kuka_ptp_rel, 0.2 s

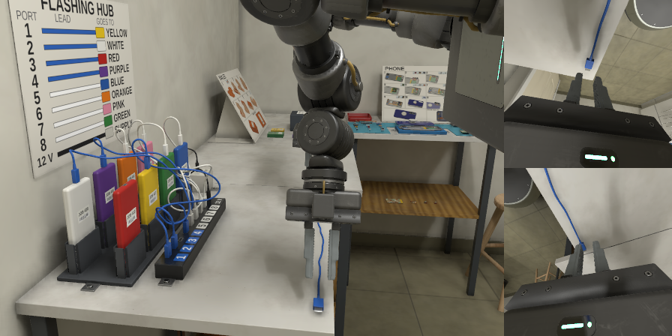R joints 104 36 -130 132 -71 -13 -80, 383 -329 70, 2 -23 -97, 99 -14 5, 19. L joints 101 -5 -130 119 -71 3 -66, 383 162 57, 2 42 -91, -100 5 0, 22. Torso joints 693. Base. Camera 416 777 394, 11 -95 -28, -99 -11 0

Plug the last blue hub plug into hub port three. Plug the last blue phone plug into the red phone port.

R: PTP_REL {A1 -1.64, A2 -3.11, A3 -2.38, A4 0.20, A5 -3.37, A6 -0.54, A7 1.45}
L: PTP_REL {A1 0.05, A2 -0.07, A3 0.06, A4 0.04, A5 -0.04, A6 0.08, A7 0.10}
